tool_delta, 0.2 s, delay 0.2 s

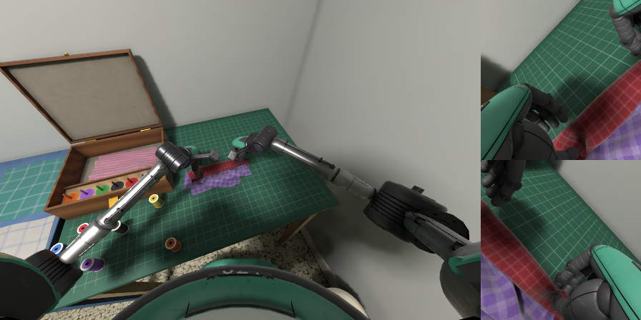R -4 519 409, -2 100 0, -56 -1 83, 0, tips 16 40 123, 21 56 125, 4 56 125, -12 51 122, -28 54 109. L -162 506 357, 1 100 0, 10 0 -99, 34, tips 15 -22 124, 21 -71 126, 4 -71 125, -12 -72 122, -27 -73 109. Base. Head 0 48. Camera 550, 0 79 62, 100 0 0

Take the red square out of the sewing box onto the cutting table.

R495502497501501500499t500502499i500498499m500500500r500500500l500501500 L500500476i500500500m500500500r500499500l500500500 B500500500
